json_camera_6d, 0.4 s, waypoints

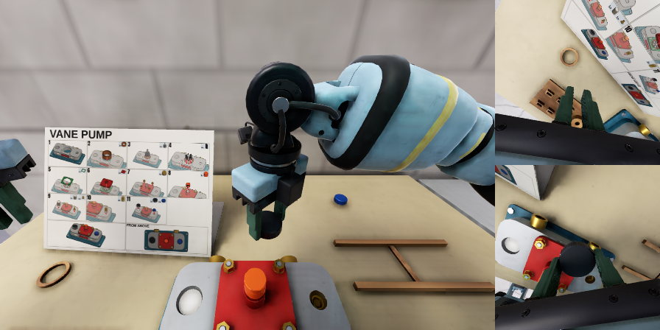R 35 100 310, 0 86 52, 76 -34 55, 51. L -386 86 291, 0 86 52, 87 -26 43, 14. Base. Camera 408, 0 -86 -51
{"right": {"position": [0.035, 0.100, 0.310], "rotation": [-0.648, -0.393, 0.652, 0.761, -0.338, 0.553], "gripper": 0.051}, "left": {"position": [-0.386, 0.086, 0.291], "rotation": [-0.498, -0.449, 0.742, 0.867, -0.256, 0.427], "gripper": 0.014}, "base": [0.000, 0.000, 0.000]}

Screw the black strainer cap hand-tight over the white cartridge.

{"right": {"position": [-0.069, 0.143, 0.263], "rotation": [-0.885, -0.245, 0.397, 0.466, -0.457, 0.757], "gripper": 0.041}, "left": {"position": [-0.386, 0.086, 0.291], "rotation": [-0.498, -0.449, 0.742, 0.867, -0.257, 0.427], "gripper": 0.014}, "base": [0.000, 0.000, 0.000]}
